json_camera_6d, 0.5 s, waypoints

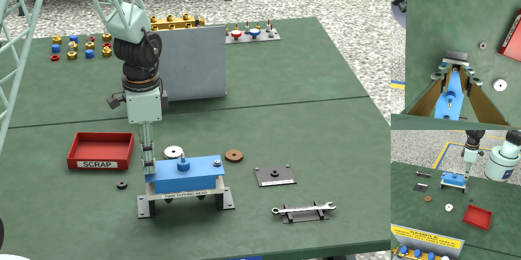R -124 84 1622, 3 82 57, -15 -56 82, 23. Base. Camera 1137, -3 -82 -57
{"arm": {"position": [-0.124, 0.084, 1.622], "rotation": [-0.988, 0.110, -0.111, -0.153, -0.557, 0.816], "gripper": 0.023}, "base": [0.000, 0.000, 0.000]}

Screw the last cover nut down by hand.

{"arm": {"position": [-0.124, 0.084, 1.623], "rotation": [-0.988, 0.110, -0.111, -0.153, -0.557, 0.816], "gripper": 0.000}, "base": [0.000, 0.000, 0.000]}
